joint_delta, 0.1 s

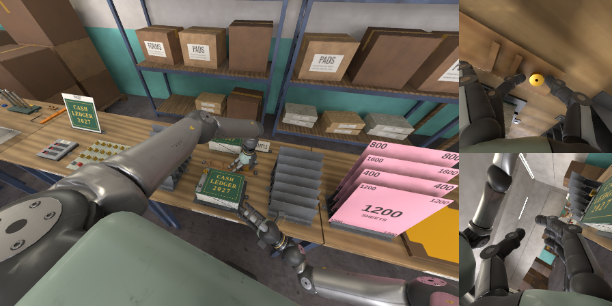R joints 45 29 -126 90 66 37 -143, 344 69 192, 14 90 41, 42 32 -85, 32, tips 0 -27 146, 23 9 146, 0 23 147, -23 23 147. L joints 80 8 -123 45 -57 16 -99, 647 159 24, 0 0 -100, 59 -81 0, 32, tips 0 26 145, 23 -101 131, 0 -24 146, -23 -102 130. Torso joints 870. Base. Camera 126 32 755, 60 27 -75, 41 -91 0

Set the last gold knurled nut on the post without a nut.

R500500500500500500500499t500500500i500500500m500500500r500501500 L500496499494499503500492t500496500i500498498m500505500r500501500 B500500500
